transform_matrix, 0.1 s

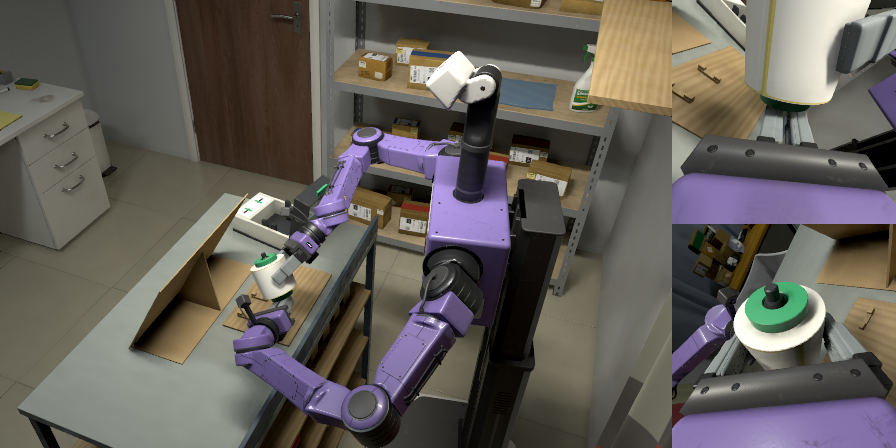R 490 96 217, 56 69 -46, 46 -72 -52, 90. L 458 121 155, -9 -97 -22, -88 -2 47, 11. Base. Camera 138 1151 1222, 15 -78 -61, -98 -18 0
right matrix: 0.689 0.461 0.559 0.490 -0.076 -0.721 0.688 0.096 0.721 -0.517 -0.462 0.217; gripper: 0.090
left matrix: 0.461 -0.883 -0.093 0.458 -0.235 -0.020 -0.972 0.121 0.856 0.470 -0.216 0.155; gripper: 0.011
base: 0.000 0.000 0.000

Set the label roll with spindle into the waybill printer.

right matrix: 0.799 0.370 0.474 0.490 -0.132 -0.662 0.738 0.095 0.587 -0.653 -0.480 0.221; gripper: 0.080
left matrix: 0.599 -0.791 -0.123 0.448 -0.301 -0.080 -0.950 0.125 0.742 0.606 -0.286 0.166; gripper: 0.000
